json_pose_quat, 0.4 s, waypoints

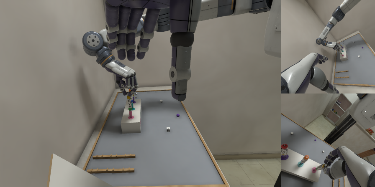R 564 -186 189, -1 1 -100, -99 13 1, 8, tips 15 35 124, 23 59 125, 6 57 126, -10 40 66, -21 39 60. L 479 152 363, 11 -23 -97, -40 88 -26, 96, tips 15 12 123, 21 -106 124, 4 -106 125, -13 -107 122, -28 -104 102. Base. Camera 493 349 408, 3 -92 -39, -100 -1 -7
{"right": {"position": [0.564, -0.186, 0.189], "rotation": [0.000, -0.658, 0.753, 0.007], "gripper": 0.008, "thumb": [0.015, 0.035, 0.124], "index": [0.023, 0.059, 0.125], "middle": [0.006, 0.057, 0.126], "ring": [-0.010, 0.040, 0.066], "little": [-0.021, 0.039, 0.060]}, "left": {"position": [0.479, 0.152, 0.363], "rotation": [0.029, -0.210, 0.969, -0.126], "gripper": 0.096, "thumb": [0.015, 0.012, 0.123], "index": [0.021, -0.106, 0.124], "middle": [0.004, -0.106, 0.125], "ring": [-0.013, -0.107, 0.122], "little": [-0.028, -0.104, 0.102]}, "base": [0.000, 0.000, 0.000]}

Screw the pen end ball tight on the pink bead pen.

{"right": {"position": [0.564, -0.188, 0.189], "rotation": [-0.002, -0.466, 0.885, 0.000], "gripper": 0.000, "thumb": [0.015, 0.036, 0.125], "index": [0.023, 0.056, 0.125], "middle": [0.006, 0.055, 0.126], "little": [-0.022, 0.039, 0.060]}, "left": {"position": [0.479, 0.151, 0.363]}}
